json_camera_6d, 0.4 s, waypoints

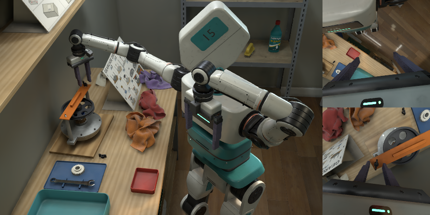R -404 -137 1975, 4 79 61, -74 43 -52, 47. L 143 97 1319, 4 79 61, 60 47 -65, 128. Base. Camera 1330, -4 -79 -61
{"right": {"position": [-0.404, -0.137, 1.975], "rotation": [0.676, 0.430, -0.599, -0.736, 0.434, -0.520], "gripper": 0.047}, "left": {"position": [0.143, 0.097, 1.319], "rotation": [0.799, -0.391, 0.458, 0.600, 0.466, -0.650], "gripper": 0.128}, "base": [0.000, 0.000, 0.000]}

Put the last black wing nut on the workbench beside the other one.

{"right": {"position": [-0.404, -0.129, 1.981], "rotation": [0.676, 0.429, -0.599, -0.736, 0.431, -0.522], "gripper": 0.047}, "left": {"position": [0.143, 0.097, 1.319], "rotation": [0.799, -0.391, 0.458, 0.600, 0.466, -0.650], "gripper": 0.128}, "base": [0.000, 0.000, 0.000]}
